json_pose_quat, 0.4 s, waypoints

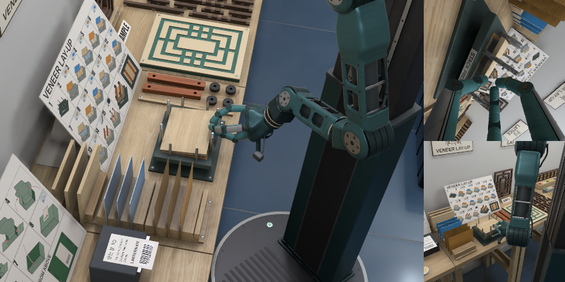R 196 -233 102, 62 -70 -35, 24 -26 94, 13, tips 0 -22 152, 9 5 151, -9 5 151. Base. Camera 1066 694 1487, -45 -48 -75, -78 62 7
{"arm": {"position": [0.196, -0.233, 0.102], "rotation": [0.533, 0.768, 0.293, 0.198], "gripper": 0.013, "thumb": [0.000, -0.022, 0.152], "index": [0.009, 0.005, 0.151], "middle": [-0.009, 0.005, 0.151]}, "base": [0.000, 0.000, 0.000]}

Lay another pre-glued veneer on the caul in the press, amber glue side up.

{"arm": {"position": [0.184, -0.210, 0.144], "rotation": [0.473, 0.770, 0.386, 0.183], "gripper": 0.005, "thumb": [0.000, -0.016, 0.151], "index": [0.010, 0.005, 0.150], "middle": [-0.010, 0.005, 0.150]}}
